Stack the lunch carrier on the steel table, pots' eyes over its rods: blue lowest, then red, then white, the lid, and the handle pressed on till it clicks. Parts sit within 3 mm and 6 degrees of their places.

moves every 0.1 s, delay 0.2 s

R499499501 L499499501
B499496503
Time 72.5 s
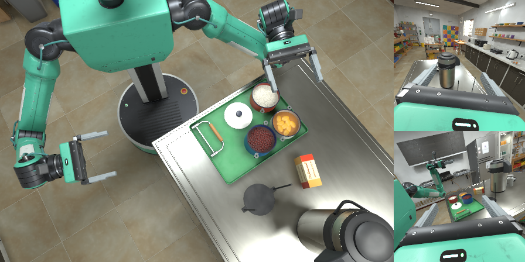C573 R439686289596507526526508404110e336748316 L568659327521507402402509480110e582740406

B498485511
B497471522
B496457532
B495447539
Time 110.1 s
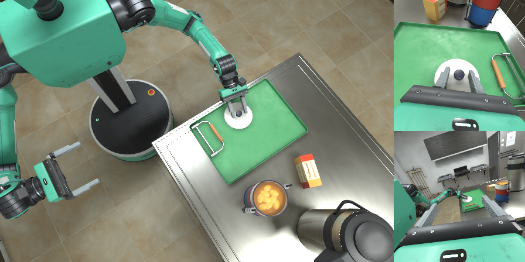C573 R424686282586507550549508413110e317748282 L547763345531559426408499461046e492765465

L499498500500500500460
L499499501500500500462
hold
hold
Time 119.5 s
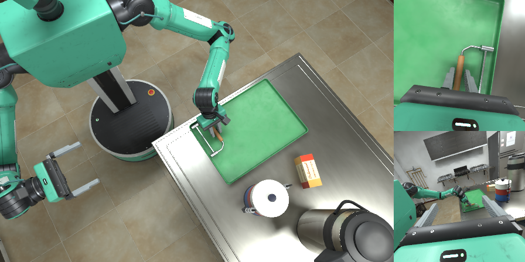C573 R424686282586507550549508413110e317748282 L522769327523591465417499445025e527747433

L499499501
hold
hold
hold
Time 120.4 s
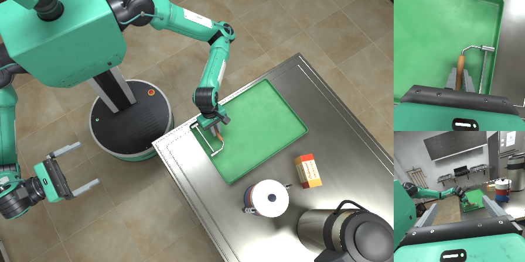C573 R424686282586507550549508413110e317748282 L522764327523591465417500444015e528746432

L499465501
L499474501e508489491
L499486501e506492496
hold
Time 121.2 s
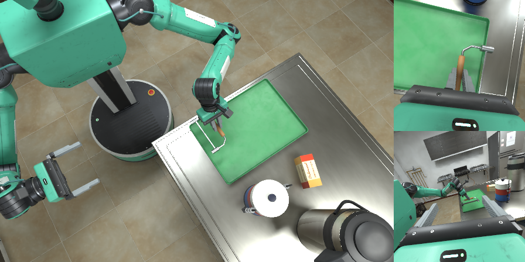C573 R424686282586507550549508413110e317748282 L522750327523591465417499444015e532740427

L508480488497508489500
L510477485497510487500
L512474482497511485500
L512475481496510485500
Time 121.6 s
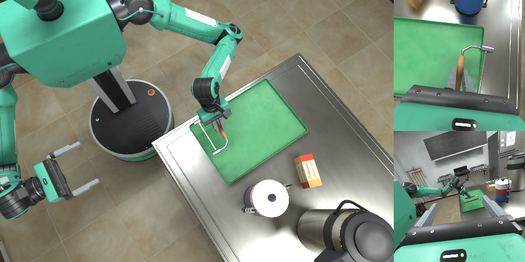C573 R424686282586507550549508413110e317748282 L525743322532586459412510454015e534737424

L513476480496510485500
L513476480496511485500
L513476480496511485500
L513475479496511485500
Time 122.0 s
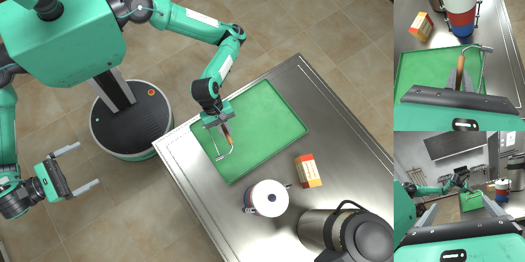C573 R424686282586507550549508413110e317748282 L531733313542575450410528467015e537732419

L512476479497511485500
L512476479497511484500
L512477479496511484500
L512476479496511485500
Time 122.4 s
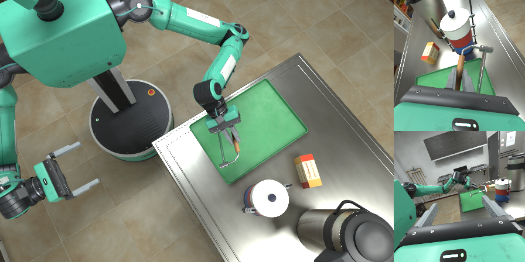C573 R424686282586507550549508413110e317748282 L537724304549562439414547479015e538728417

L512477479496511485500
L512477479496511485500
L512477479496512485500
L512477479497512485500
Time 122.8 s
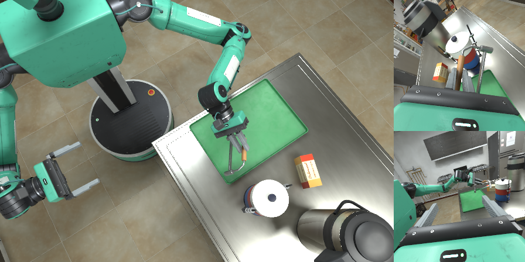C573 R424686282586507550549508413110e317748282 L542714294550548428424564490015e540725415

L512478479497511485500
L511478478496511484500
L511479477496511484500
L511478478496511485500
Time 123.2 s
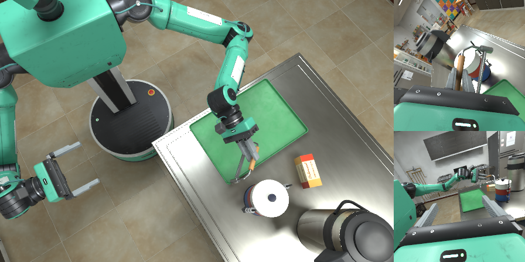C573 R424686282586507550549508413110e317748282 L548706284547533418440580498015e541722414

L511479478496511485500
L511480478496511485500
L511481477496511485500
L511482477497511485500
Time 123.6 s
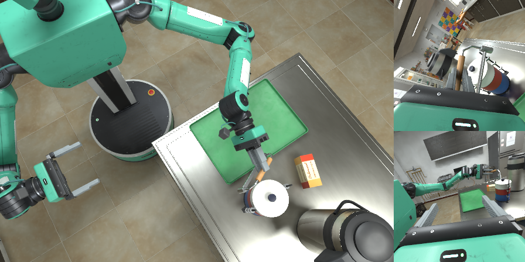C573 R424686282586507550549508413110e317748282 L553697274539519410459591502015e542719411

L512485476497512485500
L511488476497512485500
L510493478496511485500
L508498480496510486500
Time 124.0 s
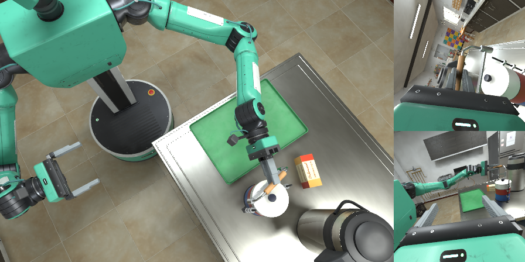C573 R424686282586507550549508413110e317748282 L559691264526508404481598503015e543713407

L506504486497508489500
L504505493498506493500
L501503499499503496500
L499500501
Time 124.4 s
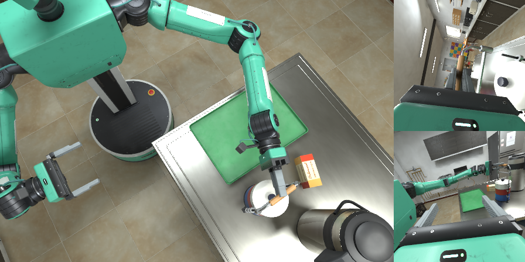C573 R424686282586507550549508413110e317748282 L562693257515500401497600500015e544706404

hold
hold
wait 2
L498498501
hold
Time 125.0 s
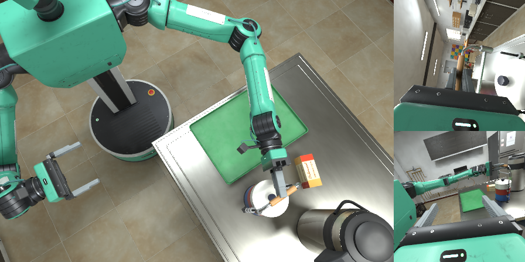C573 R424686282586507550549508413110e317748282 L562693257514500401499600500015e544706404

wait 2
L498505501503500501500
L499511501505500502500
L499512502503500502500
L499512502
L499512501
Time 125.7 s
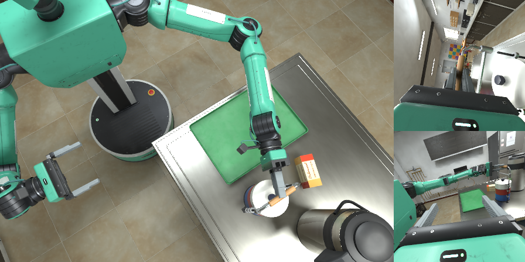C573 R424686282586507550549508413110e317748282 L562696257514504401497600504015e545704404

L499510500
L498513500500500500500
L498514500
L499513500
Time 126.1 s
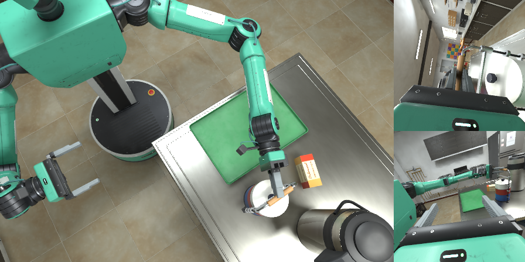C573 R424686283586507550549508413110e317748282 L562701257514505401496600504015e544708404

L499509501
L498511501
L499514501
L499515500
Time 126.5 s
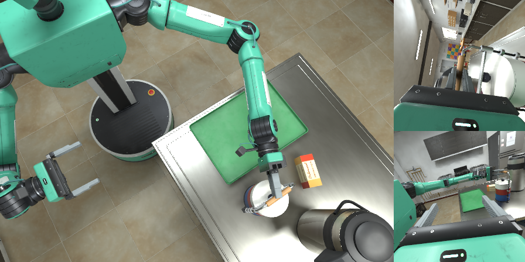C573 R424686283586507550549508413110e317748282 L562705257514504401497600503015e543710404

hold
hold
hold
L498509501
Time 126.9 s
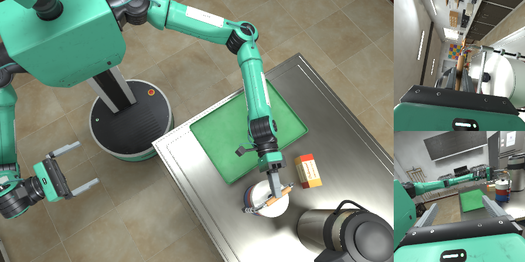C573 R424686283586507550549508413110e317748282 L562705257514502401498600502015e543711404

L498504501
L498500501
L497496502
L497495502
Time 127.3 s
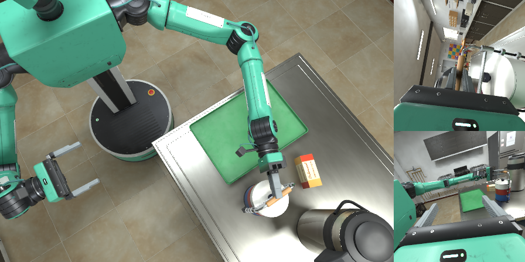C573 R424686282586507550549508413110e318748282 L562705257514504401497600503015e543710404

hold
hold
L497497502
L497499501499500500519
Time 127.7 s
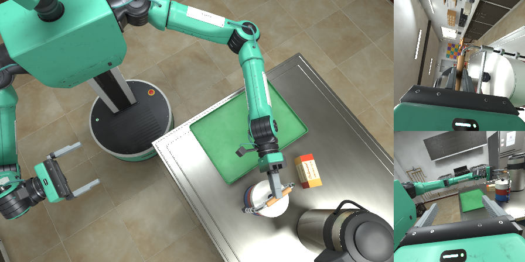C573 R424686282586507550549508413110e317748282 L562705257514506401496600505015e544709404

hold
hold
L500500501
L499500503
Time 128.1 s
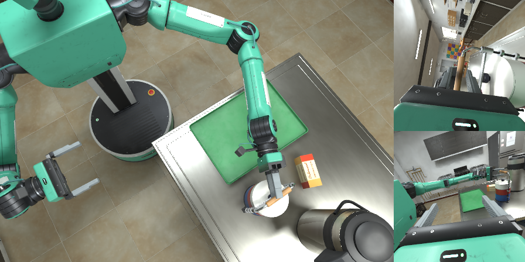C573 R424686283586507550549508413110e317748282 L562705257514505401496600504034e543710404

L498499511
L496497521
L494493532500500500500e504497528
L493491541
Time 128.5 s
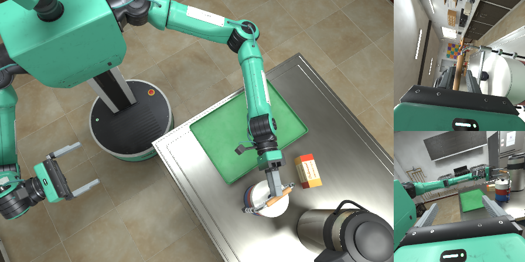C573 R424686282586507550550508414110e317748282 L561705261515505401496600504034e544711408

L492490544
L492491541
L493492532
L495494523
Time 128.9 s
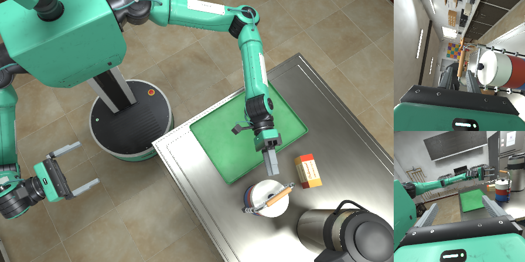C573 R424686283586507550549508413110e317748282 L559701278515505401496600504034e545710425

L497497512
L498498504
hold
hold
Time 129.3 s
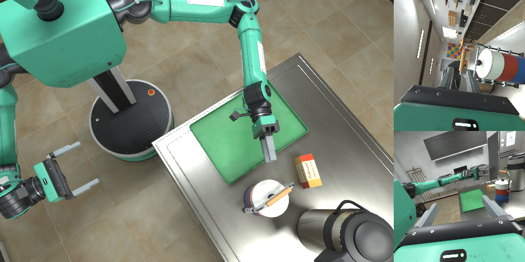C573 R424686283586507550549508413110e317748282 L558700285515505401496600504034e545708432

hold
hold
hold
hold
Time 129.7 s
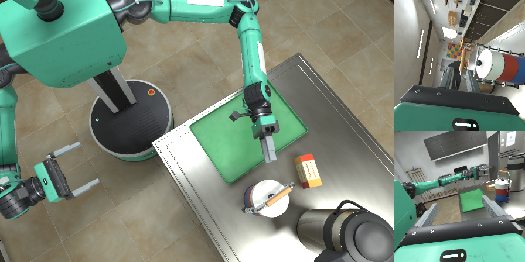C573 R424686283586507550549508413110e317748282 L558700284515505401496600504034e545708431

hold
hold
hold
hold
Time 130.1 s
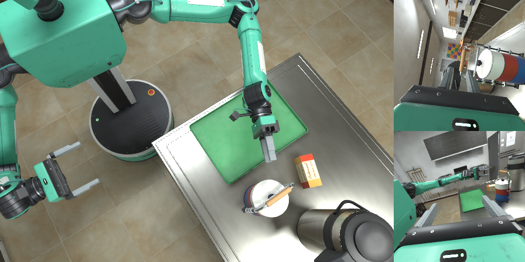C573 R424686283586507550549508413110e317748282 L558700284514505401496600504034e545708431

done
